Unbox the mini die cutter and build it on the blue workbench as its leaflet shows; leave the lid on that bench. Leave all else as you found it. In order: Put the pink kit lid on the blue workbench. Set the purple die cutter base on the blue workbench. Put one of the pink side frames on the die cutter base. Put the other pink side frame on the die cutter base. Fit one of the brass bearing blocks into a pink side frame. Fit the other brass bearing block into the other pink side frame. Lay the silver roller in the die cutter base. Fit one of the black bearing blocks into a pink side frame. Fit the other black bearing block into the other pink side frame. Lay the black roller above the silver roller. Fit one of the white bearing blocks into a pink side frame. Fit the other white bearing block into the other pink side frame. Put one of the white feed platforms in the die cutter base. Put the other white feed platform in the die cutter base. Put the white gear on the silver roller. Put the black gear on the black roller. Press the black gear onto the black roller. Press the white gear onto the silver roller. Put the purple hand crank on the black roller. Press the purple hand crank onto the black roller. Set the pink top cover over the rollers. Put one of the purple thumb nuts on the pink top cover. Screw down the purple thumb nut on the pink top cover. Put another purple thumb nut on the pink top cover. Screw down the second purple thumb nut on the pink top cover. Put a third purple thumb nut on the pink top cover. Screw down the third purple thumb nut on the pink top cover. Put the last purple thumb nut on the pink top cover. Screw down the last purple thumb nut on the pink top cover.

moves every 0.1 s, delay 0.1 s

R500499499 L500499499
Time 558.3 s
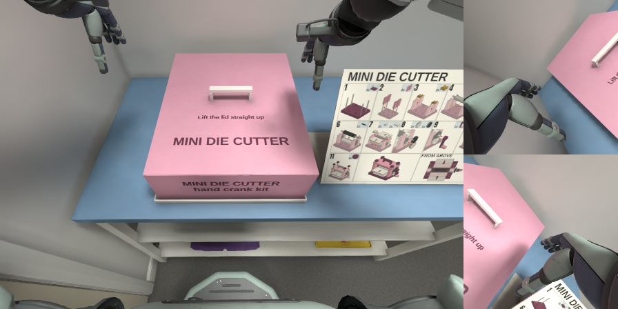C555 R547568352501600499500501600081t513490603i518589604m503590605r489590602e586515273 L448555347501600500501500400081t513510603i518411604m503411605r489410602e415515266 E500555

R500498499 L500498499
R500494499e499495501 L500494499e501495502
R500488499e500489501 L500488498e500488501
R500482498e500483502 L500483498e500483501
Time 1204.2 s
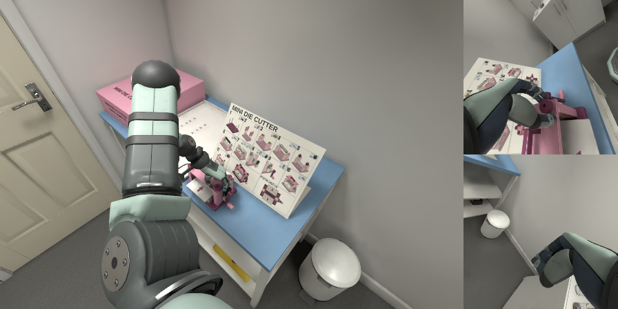C546 R633628194499600499556501583000t518537568i515538604m505537562r491534556e591523183 L491659362501600500400501499033t513483605i520438605m505437605r492466555e465547343 E554546

L500499500500450499500t500495500i500505500m500504500
L499499500501454500500t500495500i500505500m500504500
L499500500501469500500t500495500i500505500m500504500
L500499500501489500500t500498500i499500500m500504500
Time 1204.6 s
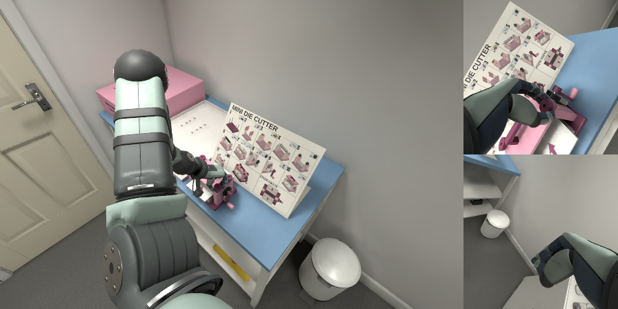C546 R633628194500600499556501583000t518537568i515538604m505537562r491534556e590523184 L491658363501600500424501435023t512478605i520443606m505442605r492466555e464543341 E554546

L499499500500515500500t501501499m500505500
L499500500500537500500t501495499i499503499m500501500
L499500499500548500500t501490498i500506499m500502499r500500499
L499499498500550500500t500490498m500501499r500500497
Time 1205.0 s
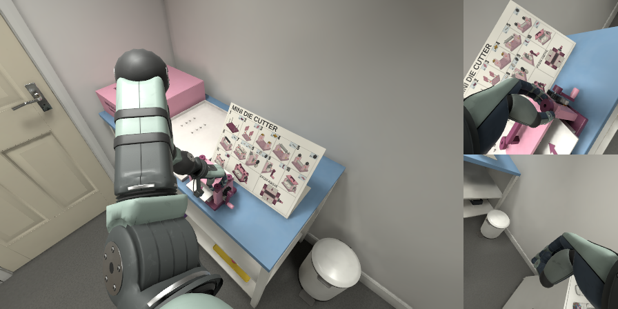C546 R633628194499600499556501583000t518537568i515538604m505537562r491534556e590522183 L491658363501600500408501460021t513478605i520444605m505445605r492466555e464546342 E554546

L499499498500551500500t500490498i500506499m500502499
L499499498500552500500i499507498m500503498
L499499498500552501500r500500498
L499499498500552501500t501490497r500500498
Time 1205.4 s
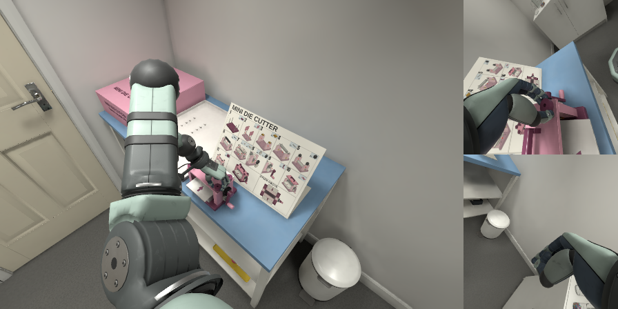C546 R633628194499600499556501583000t518537568i515538604m505537562r491534556e590522183 L491658363501600500407501535020t512476605i520444606m505444605r492466552e471552345 E554546

L499499498500552500500m500504499r500500498
L499498498500552500500i499508498r500500498
L499498498500553501500r500499498
L499498498500553501500t501489497r500499498
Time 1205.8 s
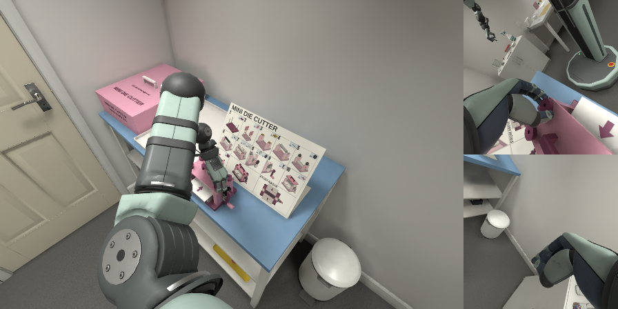C546 R632628194499600499556501583000t518537568i515538604m505537562r491534556e590522183 L491658362501600500459501591020t512476604i520444606m505444605r492466550e486559347 E554546

L499497498500552501500t501488497m500505498r500499498
L499497498500551501500t501490498i499506499m500504499
L499497498500550500500t501497500i500502500m500501500r500500501e565510474
L500497498500546500500t501500500i500499500m500499500
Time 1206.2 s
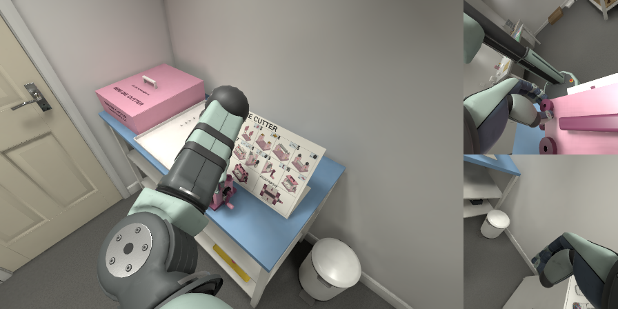C546 R632628194499600499556501583000t518537568i515538604m505537562r491534556e589522183 L491659362500600499535501594020t511477605i520444606m505445605r492465548e511564339 E554546

L500497499500531500500t500500499
L500497499500515500500t500500499i500499500m500498500
Lt499501500i500499500
L498500500500501500500t499503500i500497500m500497500
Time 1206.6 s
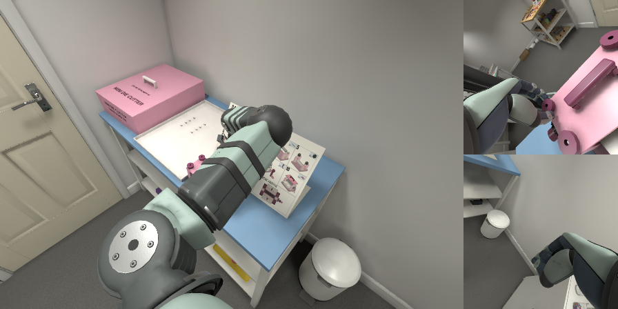C546 R632628194499600499556501583000t518537568i515538604m505537562r491534556e589522184 L490658362500600499568501574024t512479604i520442606m505443605r492465549e522567333 E554546

Lt500506500i500494499m500494500r500501502
Li500495499m500495500r500501504
Lt501503500r500501505
hold
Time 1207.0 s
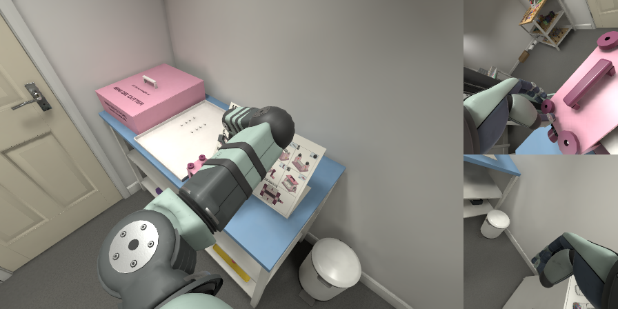C546 R632628194499600499556501583000t518537568i515538604m505537562r491534556e590522183 L491658362499600499568501573034t512484604i520437605m505438605r492466552e523567332 E554546

L499500499501490499500i499500500
L499501499501471499500r500500501
L498501500500456499500r500500501
L497500501499450499500
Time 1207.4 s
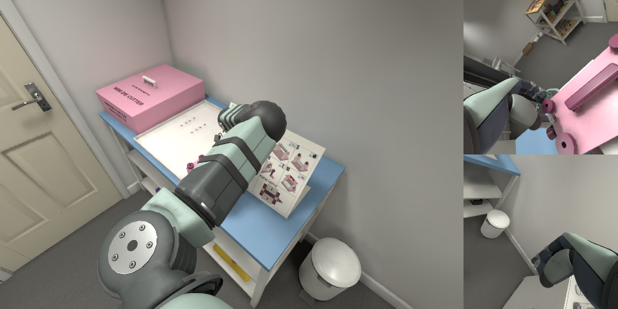C546 R632628194499600499556501583000t518537568i515538604m505537562r491534556e589522184 L491658362500600500545500589035t512484604i520437605m505437605r492466555e508563341 E554546

L497500500500449499500
L498500499500447500500
L500500498500447500500
L500500498500448499500
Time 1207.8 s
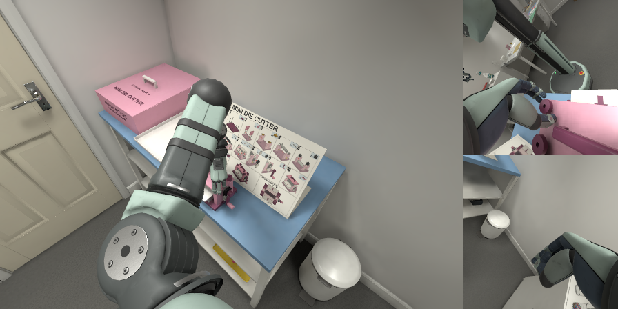C546 R632627194500600499556501583000t518537568i515538604m505537562r491534556e590522183 L491658362500600499469501595035t512484604i520437605m505437605r492466555e484558346 E554546

L500500498500448499500
L499500498500448499500
L499499499500448500500
L499499499500448500500
